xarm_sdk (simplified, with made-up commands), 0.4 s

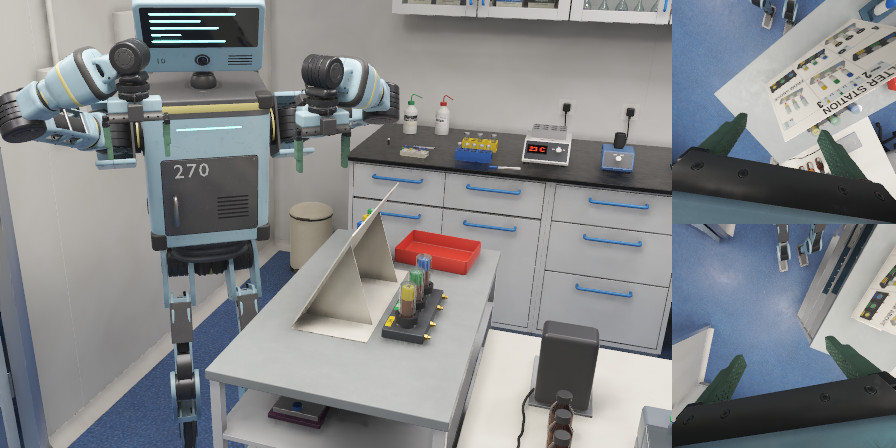R 388 -187 432, 0 0 -100, 0 100 0, 110. L 479 208 403, 0 0 -100, -10 99 0, 98. Base. Camera 1934 -202 840, -89 27 -36, 29 96 1
right.set_servo_cartesian([388.4, -186.7, 432.5, 179.8, -0.1, -179.9])
right.set_gripper_position(850)
left.set_servo_cartesian([478.6, 208.4, 402.7, 179.9, -0.2, -174.1])
left.set_gripper_position(757)
base.move(0.0, 0.0, 0.0)

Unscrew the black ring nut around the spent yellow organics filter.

right.set_servo_cartesian([388.7, -186.8, 431.8, 179.8, -0.1, -179.9])
left.set_servo_cartesian([549.0, 280.2, 396.9, 179.5, -0.4, -159.2])
left.set_gripper_position(634)
